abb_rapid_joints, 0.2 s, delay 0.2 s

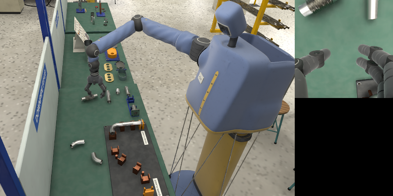R joints 92 65 -106 99 -76 -1 -42, 704 -532 141, -1 1 -100, -97 25 1, 55, tips 0 -40 176, 15 38 178, -15 38 178. Torso joints 843. Base. Camera 838 941 1240, -28 -75 -60, -95 29 8
MoveAbsJ [92.1,65.1,-106.0,98.9,-75.9,-0.9,-41.8], vmax, fine, tool0;
g_MoveTo 55.4;
Set_thumb [0.0,-39.5,176.3];
Set_index [15.2,38.4,177.7];
Set_middle [-15.2,38.4,177.7];
Set_torso [843.3];
Set_base [0.0,0.0,0.0];

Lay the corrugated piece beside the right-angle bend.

MoveAbsJ [89.7,66.6,-103.7,88.8,-75.8,-0.3,-5.7], vmax, fine, tool0;
Set_thumb [0.0,-39.4,176.2];
Set_index [15.2,38.5,177.6];
Set_middle [-15.2,38.6,177.7];
Set_torso [845.7];
